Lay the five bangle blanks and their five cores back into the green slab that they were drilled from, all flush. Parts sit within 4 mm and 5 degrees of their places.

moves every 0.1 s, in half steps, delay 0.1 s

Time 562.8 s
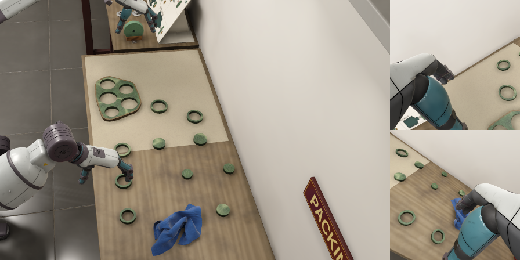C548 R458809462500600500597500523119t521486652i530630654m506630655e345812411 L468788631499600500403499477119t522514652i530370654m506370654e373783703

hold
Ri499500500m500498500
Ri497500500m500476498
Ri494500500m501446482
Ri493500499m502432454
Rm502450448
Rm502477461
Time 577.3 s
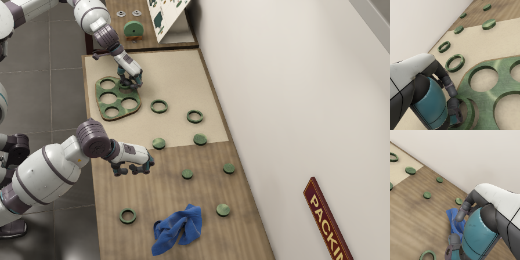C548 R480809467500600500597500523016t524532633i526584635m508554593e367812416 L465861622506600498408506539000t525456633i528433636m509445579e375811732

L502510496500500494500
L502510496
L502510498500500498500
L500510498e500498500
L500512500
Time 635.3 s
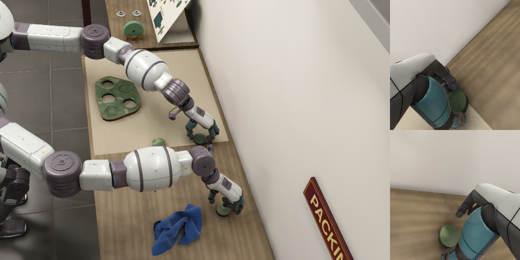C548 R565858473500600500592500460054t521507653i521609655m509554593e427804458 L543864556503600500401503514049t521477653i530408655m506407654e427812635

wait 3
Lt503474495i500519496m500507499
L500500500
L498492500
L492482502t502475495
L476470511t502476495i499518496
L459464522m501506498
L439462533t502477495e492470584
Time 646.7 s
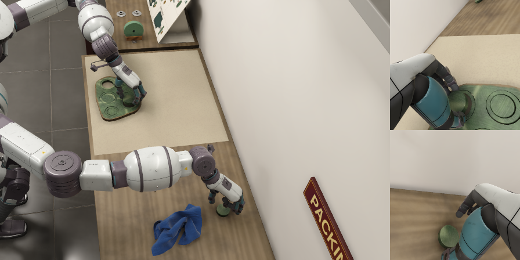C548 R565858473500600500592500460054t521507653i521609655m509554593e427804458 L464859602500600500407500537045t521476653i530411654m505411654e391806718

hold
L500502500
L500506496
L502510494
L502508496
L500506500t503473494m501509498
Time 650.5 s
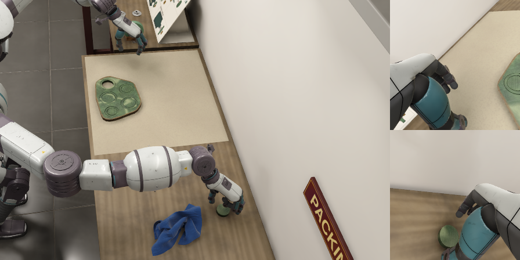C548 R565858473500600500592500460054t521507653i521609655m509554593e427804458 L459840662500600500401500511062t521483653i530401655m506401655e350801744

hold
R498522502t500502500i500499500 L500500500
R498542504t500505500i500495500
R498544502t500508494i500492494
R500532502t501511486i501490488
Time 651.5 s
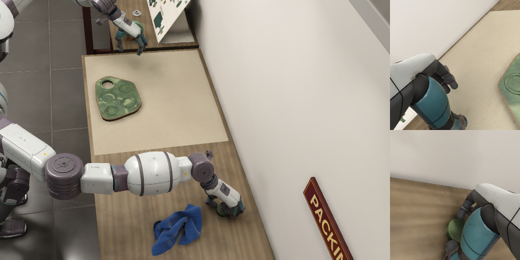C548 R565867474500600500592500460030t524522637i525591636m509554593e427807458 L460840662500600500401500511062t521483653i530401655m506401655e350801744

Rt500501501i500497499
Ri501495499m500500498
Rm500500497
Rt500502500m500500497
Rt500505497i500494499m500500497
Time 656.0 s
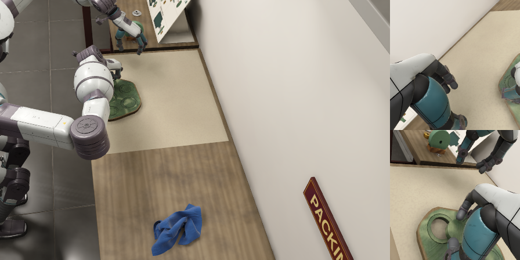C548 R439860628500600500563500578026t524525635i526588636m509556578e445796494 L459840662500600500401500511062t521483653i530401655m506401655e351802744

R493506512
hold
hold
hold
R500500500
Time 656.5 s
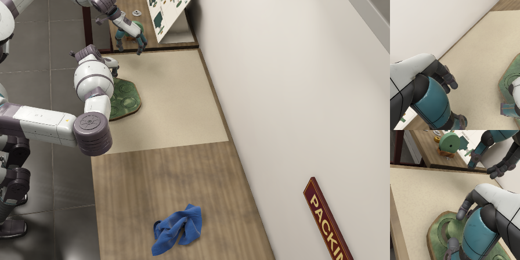C548 R438861630500600500560500580026t524525635i526588636m509556578e445796495 L459840662500600500401500511062t521483653i530401655m506401655e351802744

R498502504
R496506506
R496508506t501510497
R498508504
R500508500
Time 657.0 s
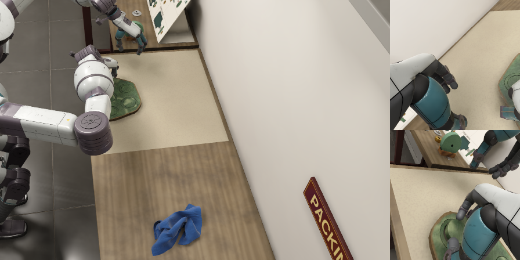C548 R437863631500600500560500580027t524525635i526588636m509556578e446797496 L459840662500600500401500511062t521483653i530401655m506401655e351802744

R500508500
R500508500
hold
hold
hold
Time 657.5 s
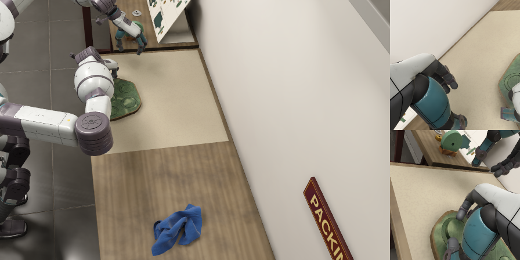C548 R437865631500600500560500580027t525525635i526588636m509556578e446798497 L459840662500600500401500511062t521483653i530401655m506401655e351802744

Rt500505499i501493498
Rt499500500i500499500
R500498500t500499500i500501500
hold
Rt501498500i500503500m500500501
Rt500498500i499504500m500499506
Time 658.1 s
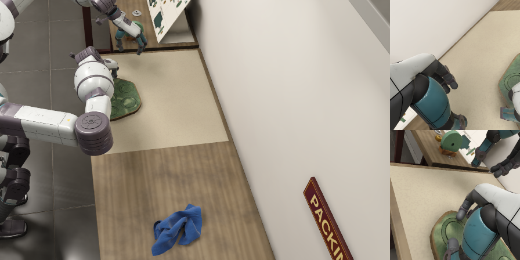C548 R437864631500600500560500580028t525524635i526589636m509556578e446797497 L459840662500600500401500511062t521483653i530401655m506401655e351802744

R500498500t499499499m500500507
R500494498i499502499m500500507
R502480492500502500500t500501499m500500507e496494492
R503466482500506500500t500501499m500499506e491486482
R506458460500510500500m500499506e482480459 Le498494502
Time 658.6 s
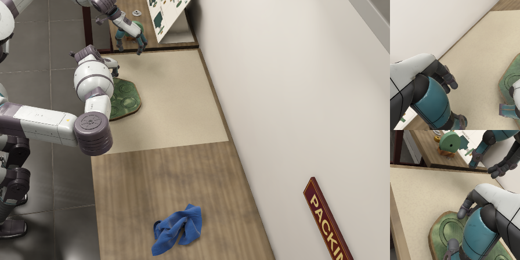C548 R438860629500600500562500579030t524523634i524592635m509555589e445796494 L460840662500600500401500511062t521483653i530401655m506401655e350801744

R511454437500510500500e473480437
R516456417500512500500e462482418 Le502500500
R520456405500512500500e452484406
R520464399500512500500e446492400 Le502506502
R520466397500514500500e440498403
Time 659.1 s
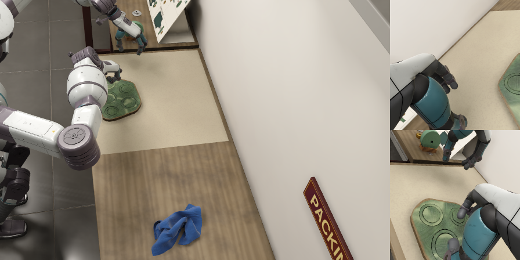C548 R442849610500600501569499572029t524524633i524592635m509554593e437792477 L459840662500600500401500511062t521483653i530401655m506401655e350800744

R520472397498514502500e436502403
R519474395498512502500e430504409
R519476395498512500500e428514413
R519478395498512500500e427516421
R520482403498512500500e429518427
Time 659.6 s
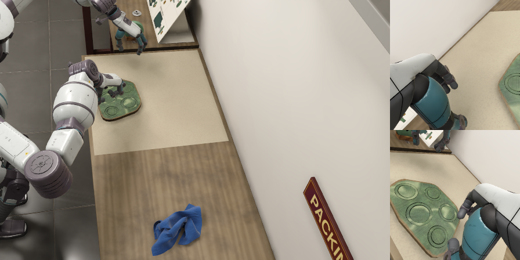C548 R447842581500600501577499563029t524524633i524592635m509554593e419794450 L459840662500600500401500511062t521483653i530401655m506401655e350801744

R516484417498512500500
R513490435498510500500
R510492454498508500500
R507496476498506500500
R502498494
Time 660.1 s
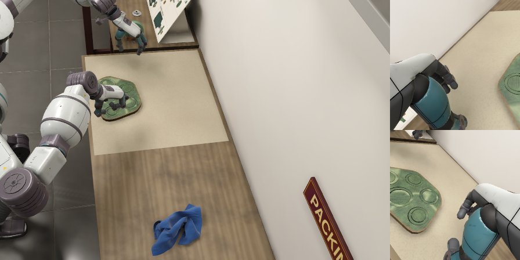C548 R451839562500600500583499556029t524524633i524592635m509554593e403797435 L459840662500600500401500511062t521483653i530401655m506401655e350801744

hold
R500500502500500500500
hold
hold
hold
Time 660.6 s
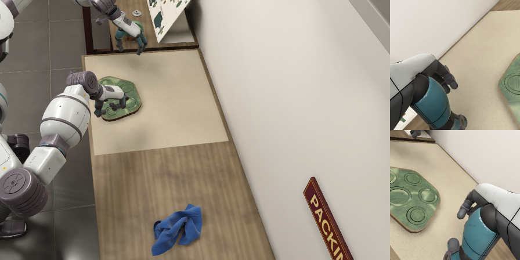C548 R451838562500600500583500555029t524524633i524592635m509554593e403797435 L459840662500600500401500511062t521483653i530401655m506401655e350801744

hold
hold
hold
hold
hold
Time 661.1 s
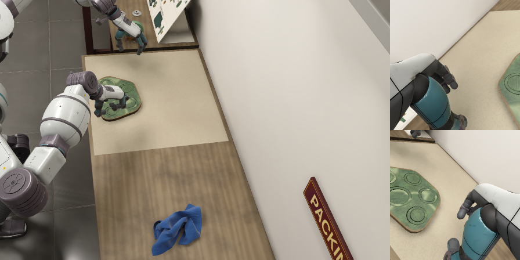C548 R451839562500600500583500555029t524524633i524592635m509554593e403797435 L459840662500600500401500511062t521483653i530401655m506401655e350801744

done
